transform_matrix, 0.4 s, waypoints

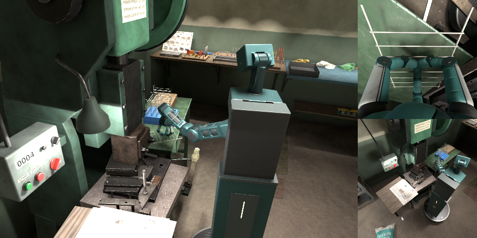R 456 453 830, -1 2 -100, -100 5 2, 1, tips 0 -9 136, 7 4 137, -9 5 137. Base. Camera -1004 191 1754, 87 11 -47, 13 -99 3
matrix: -0.052 -0.999 -0.015 0.456 -0.998 0.051 0.023 0.453 -0.022 0.016 -1.000 0.830; gripper: 0.001; thumb: 0.000 -0.009 0.136; index: 0.007 0.004 0.137; middle: -0.009 0.005 0.137
base: 0.000 0.000 0.000

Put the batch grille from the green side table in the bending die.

matrix: 0.363 -0.931 -0.038 0.307 -0.928 -0.364 0.075 0.433 -0.084 0.008 -0.996 0.881; gripper: 0.000; thumb: 0.000 -0.006 0.134; index: 0.003 0.002 0.133; middle: -0.004 0.002 0.133
